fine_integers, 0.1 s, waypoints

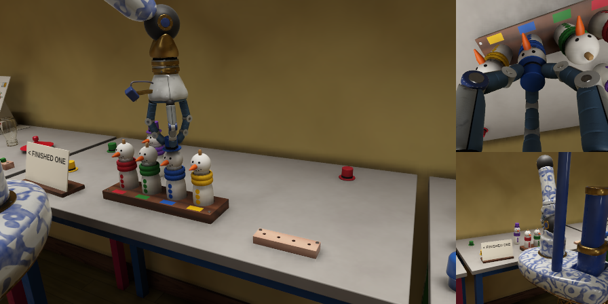R 315 -313 168, -1 1 -100, 93 36 -1, 24, tips 0 -19 146, 18 10 146, -16 9 146. Base. Camera -455 -538 392, 94 12 -31, 11 -99 -4
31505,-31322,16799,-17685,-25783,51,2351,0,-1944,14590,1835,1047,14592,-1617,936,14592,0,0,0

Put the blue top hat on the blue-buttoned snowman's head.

31726,-31499,16399,-17722,-25856,-25,929,0,-476,13887,-82,-126,13493,239,-113,13505,33,27,0
